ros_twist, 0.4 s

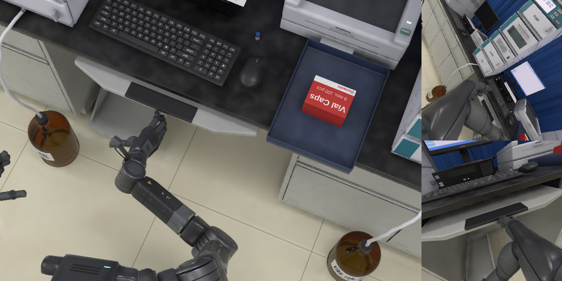R 595 -228 -21, 73 19 -66, 25 -97 0, 96, tips 15 -35 107, 22 128 108, 4 129 109, -12 130 106, -29 122 88. L 421 82 403, 12 -99 -11, -96 -14 24, 96, tips 15 12 123, 21 -106 124, 4 -106 125, -13 -107 122, -28 -104 102. Camera -182 -157 1925, 32 -13 -94, -37 -93 0

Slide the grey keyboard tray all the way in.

right_twist: {linear: {x: 0.007, y: -0.008, z: 0.003}, angular: {x: 0.00, y: 0.00, z: 0.00}}
right_gripper: {position: 0.096}
right_thumb: {thumb_x: 0.000, thumb_y: 0.000, thumb_z: 0.000}
right_index: {index_x: -0.003, index_y: 0.002, index_z: 0.000}
right_middle: {middle_x: 0.000, middle_y: 0.000, middle_z: 0.000}
right_ring: {ring_x: 0.000, ring_y: 0.000, ring_z: 0.000}
right_little: {little_x: 0.000, little_y: 0.000, little_z: 0.000}
left_twist: {linear: {x: -0.004, y: 0.003, z: 0.001}, angular: {x: 0.00, y: 0.00, z: 0.00}}
left_gripper: {position: 0.096}
left_thumb: {thumb_x: 0.000, thumb_y: 0.000, thumb_z: 0.000}
left_index: {index_x: 0.000, index_y: 0.000, index_z: 0.000}
left_middle: {middle_x: 0.000, middle_y: 0.000, middle_z: 0.000}
left_ring: {ring_x: 0.000, ring_y: 0.000, ring_z: 0.000}
left_little: {little_x: 0.000, little_y: 0.000, little_z: 0.000}
